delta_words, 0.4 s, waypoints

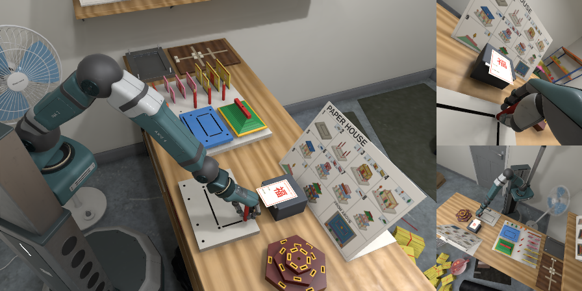R 96 872 548, 5 100 -5, 99 -6 -16, 6, tips 15 36 124, 24 56 125, 6 59 125. Base. Camera 928, 1 72 70, 100 -1 0

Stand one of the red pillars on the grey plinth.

R down 1 close 1t500500500i500500500 B500500500
